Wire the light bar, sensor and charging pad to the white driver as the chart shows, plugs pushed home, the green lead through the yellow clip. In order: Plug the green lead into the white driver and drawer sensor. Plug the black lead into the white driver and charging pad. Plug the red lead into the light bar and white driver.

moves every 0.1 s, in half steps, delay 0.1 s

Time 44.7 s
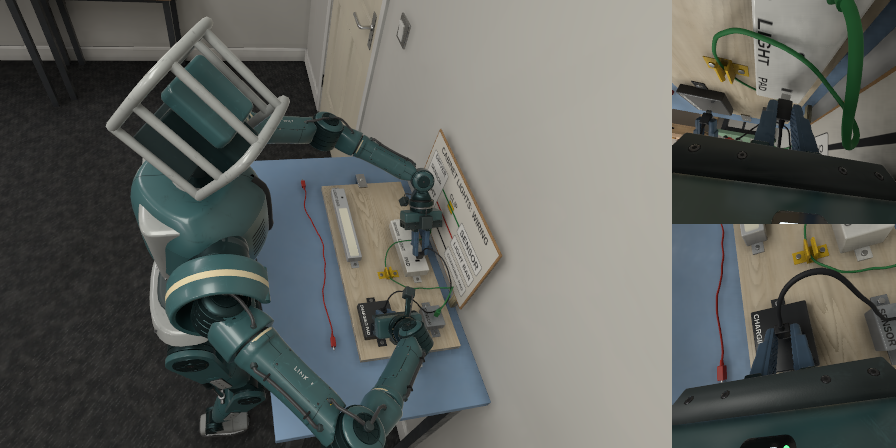C552 R564764384488576564598500519018e531695293 L594764432511579439598500519018e518703486

R500510500 L500510500500500500500
R500514500 L500514500
R499518497 L498520499
R500520494
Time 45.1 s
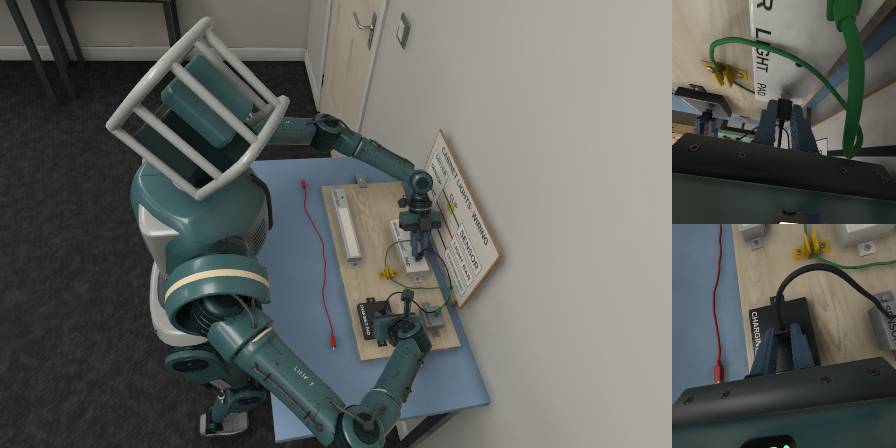C552 R564766385488576564598500519018e531696294 L594766432512578439598500519018e518704485

L497522501
R497514495497498501500
hold
hold
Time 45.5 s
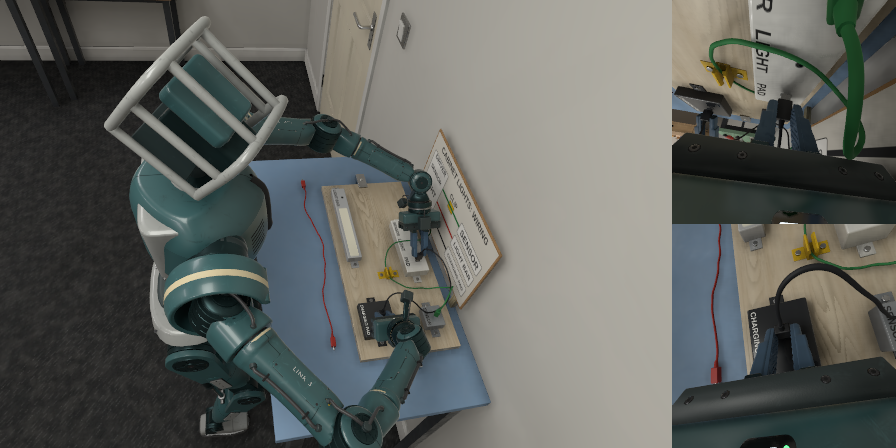C552 R565767385488575565598499519018e531697293 L594766432513577438598500519018e518705485

L498510499
L498498499
L500496500
L501494498
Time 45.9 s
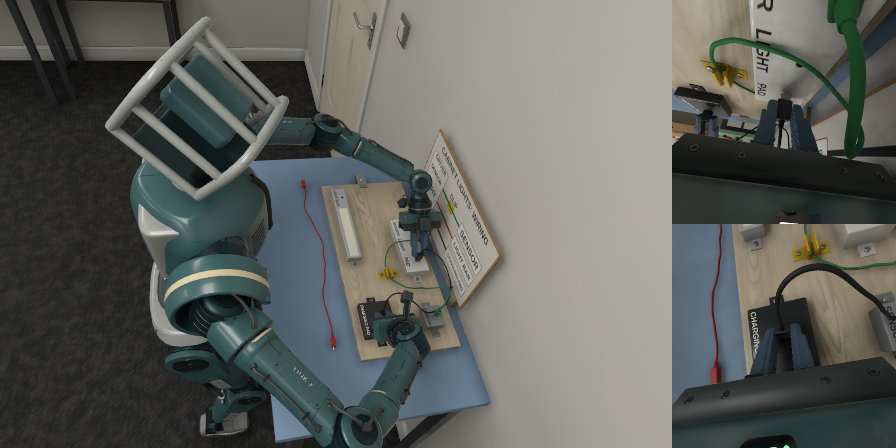C552 R565767385488575566598499519018e531698293 L594766432512578439598500519018e517704486

L501500498
L502506501
L500516500
L500520500
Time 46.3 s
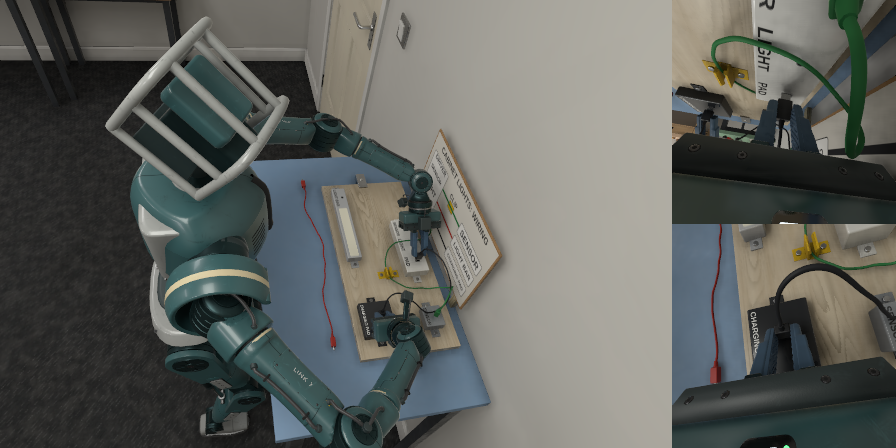C552 R565767385488575565598499519018e531698293 L594766432512578439598500519018e518704486

L498520499
hold
hold
L500508500498500499500
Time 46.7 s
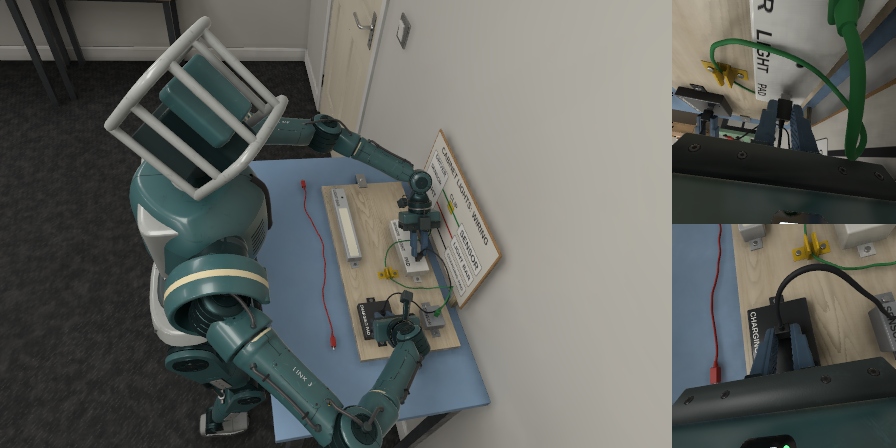C552 R565767385488575565598499519018e531698293 L594766432512577438598500519018e517705485

L501496498494500500500
L501494498494500500500
L501496496
L501504498
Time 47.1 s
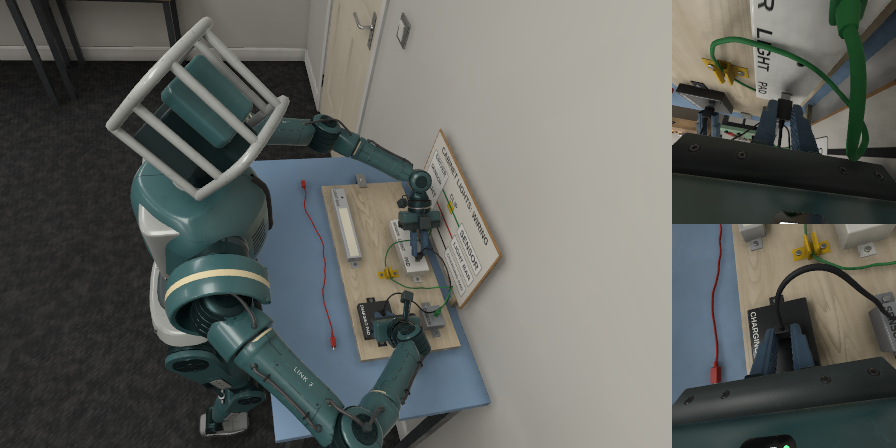C552 R565767385488575565598499519018e531698293 L594765432512575436598500519018e517705486

L503508499
L502514501
L499520502
L497520501
